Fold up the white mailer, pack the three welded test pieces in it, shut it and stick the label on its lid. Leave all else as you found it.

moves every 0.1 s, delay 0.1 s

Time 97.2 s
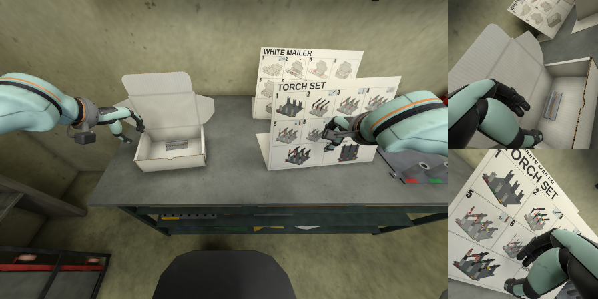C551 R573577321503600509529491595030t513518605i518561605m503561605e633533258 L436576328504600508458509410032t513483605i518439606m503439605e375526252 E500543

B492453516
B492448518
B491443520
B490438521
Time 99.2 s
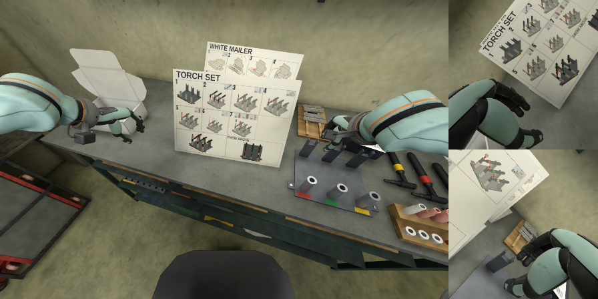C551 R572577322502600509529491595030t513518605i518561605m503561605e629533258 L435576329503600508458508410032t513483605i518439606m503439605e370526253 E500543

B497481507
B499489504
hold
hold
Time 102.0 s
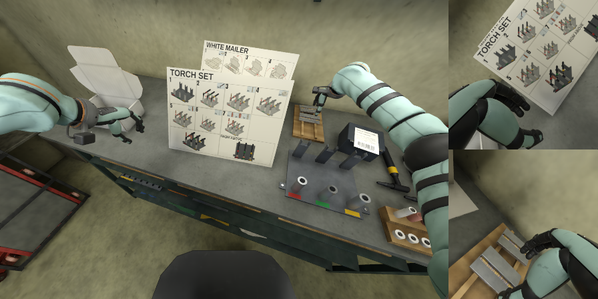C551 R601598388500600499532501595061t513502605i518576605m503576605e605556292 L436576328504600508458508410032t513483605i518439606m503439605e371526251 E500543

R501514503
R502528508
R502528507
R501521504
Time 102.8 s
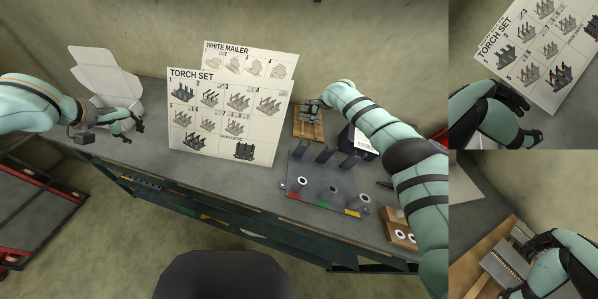C551 R602612392500600500532500595061t513502605i518576605m503576605e599562295 L436576328504600508458509410032t513483605i518439606m503439605e371526252 E500543

hold
hold
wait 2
Rt500505500i500494500m500494500
Rt500510500i500488500m500489500
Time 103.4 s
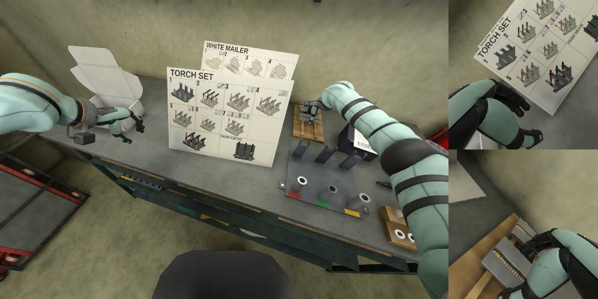C551 R602613392500600500532500595061t513503605i518576605m503576605e599563295 L436576328504600508458509410032t513483605i518439606m503439605e371526252 E500543

Rt500511500i500488500m500488500
Rt500510500i500493500m500489500
Rt500503500i500497500m500499500
Rt501514499i500491499m500497499
Rt502525495i499485497m500494497
Rt502528494i499483496m500492497
R500495498t502529493i499481496m500489497
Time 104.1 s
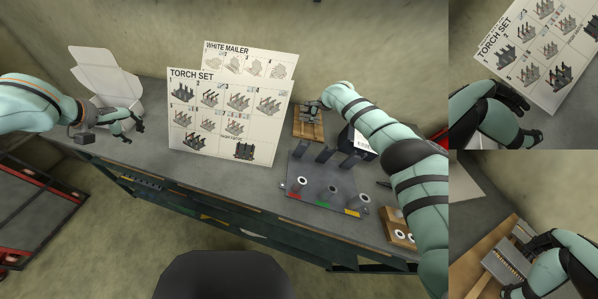C551 R602613392500600500532500595045t513509605i518567605m503567605e599563295 L436576328504600508458509410032t513483605i518439606m503439605e371526252 E500543

R500487498
R500474498i500480496m501489498
R499462496t502520494i500483496m501489499
R496452489t498485504i501510503m500503502e514479493
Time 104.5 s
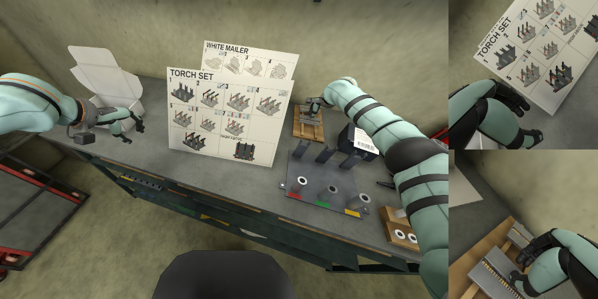C551 R602609391500600500532500595015t514529601i517554603m503559603e600561295 L435576328504600508458508410032t513483605i518439606m503439605e371526252 E500543

R492449478501500500500t498481506e524476486
R493466481e516486489
hold
R500498498
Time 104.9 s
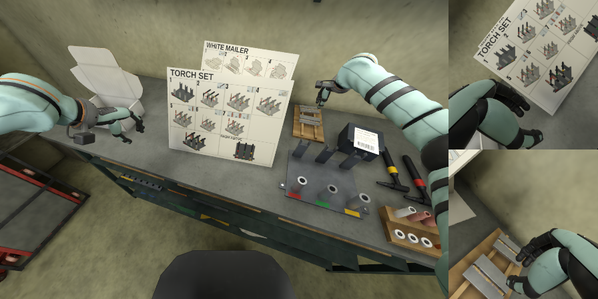C551 R599589386501600502532498595026t513521604i518559605m503560605e608553291 L435576328504600508458509410032t513483605i518439606m503439605e371526252 E500543

hold
hold
hold
R501503499t500499500i500501500m500501500
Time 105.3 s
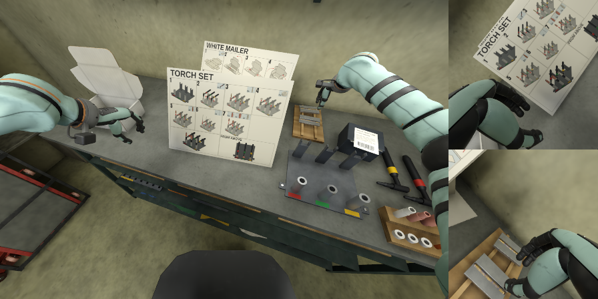C551 R599590385500600501532499595030t513518605i518560605m503561605e608553290 L436576328504600508458508410032t513483605i518439606m503439605e371526252 E500543

R501509500t500494500i500507500m500507500
R501512501t500488500i500512500m500512500
R501513502t500484500i500516500m500516500
R502512502500501500500t500487500i500512500
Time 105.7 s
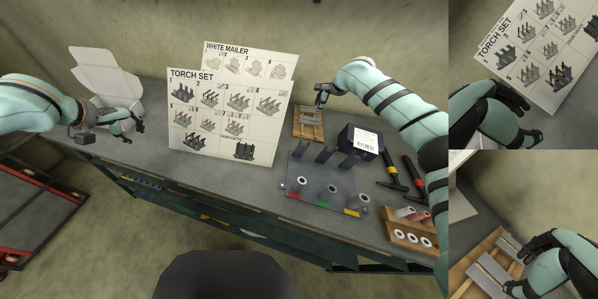C551 R599593386500600501532499595041t512513605i518566605m503567605e608554291 L435576328504600508458509410032t513483605i518439606m503439605e371526252 E500543

R502511501
R501511501
R501511501500500500500
R501511501
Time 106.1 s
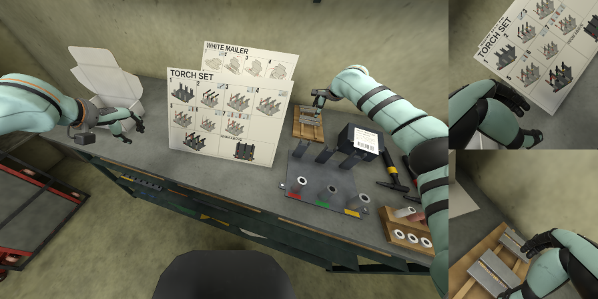C551 R600599387500600500533500595065t512500605i518578605m503578605e606557291 L435576328504600508458509410032t513483605i518439606m503439605e371526252 E500543

R502512501
R501512501
R500512500
R500512499
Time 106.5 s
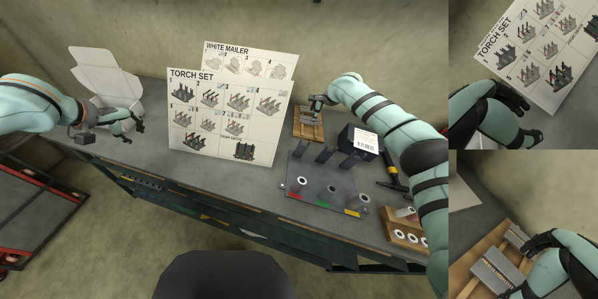C551 R601604388500600500533500595065t512500605i518578605m503578605e604560292 L435576328504600508458509410032t513483605i518439606m503439605e371526252 E500543

R500513498
R500513498
R500512499
R500507499
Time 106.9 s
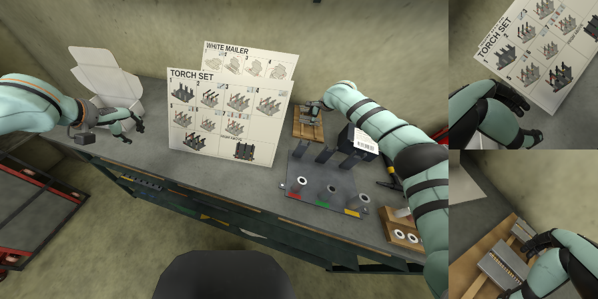C551 R601611388500600500533500595065t512500605i518578605m503578605e604563292 L436576328504600508458509410032t513483605i518439606m503439605e371526252 E500543

hold
hold
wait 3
R499498499
hold
